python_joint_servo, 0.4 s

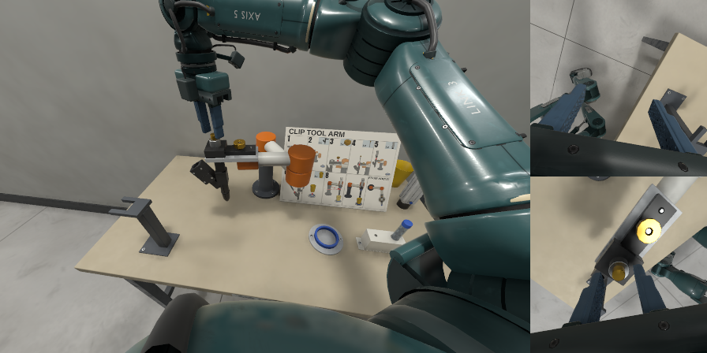R joints 119 14 -103 69 -62 96 113, 513 -61 377, 0 0 -100, -86 -50 0, 36. L joints 139 82 -123 118 103 -101 106, 350 380 295, 0 -1 -100, 94 -33 0, 78. Torso joints 349. Base. Head -22 41. Camera 108 -32 565, 70 -28 -65, -37 -93 0
right.servo_j([2.075, 0.252, -1.795, 1.206, -1.081, 1.667, 1.966])
right.gripper.move(0.036)
left.servo_j([2.430, 1.433, -2.150, 2.054, 1.797, -1.757, 1.844])
left.gripper.move(0.078)
torso.move(0.349)
base.move(0.000, 0.000, 0.000)
head.move(-0.383, 0.712)

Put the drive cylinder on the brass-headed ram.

right.servo_j([2.157, 0.404, -1.801, 1.303, -1.055, 1.728, 1.875])
left.servo_j([2.430, 1.432, -2.150, 2.054, 1.798, -1.757, 1.845])
